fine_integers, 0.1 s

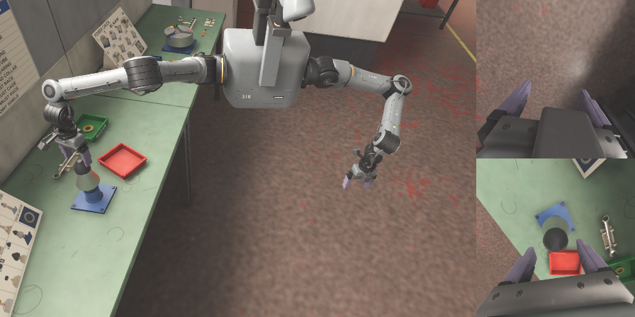R 294 -710 1149, 0 1 -100, -46 -89 -1, 78. L 298 444 954, 0 0 -100, 0 -100 0, 94. Base. Camera 1147 -259 2043, -68 12 -72, 9 99 8
29361,-71048,114852,-30469,7363,46,7789,29765,44394,95355,31415,-4,0,9400,0,0,0

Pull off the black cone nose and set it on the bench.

29360,-71044,111652,-30497,7375,27,7800,29769,44418,95354,31416,-3,0,9400,4,-3,5
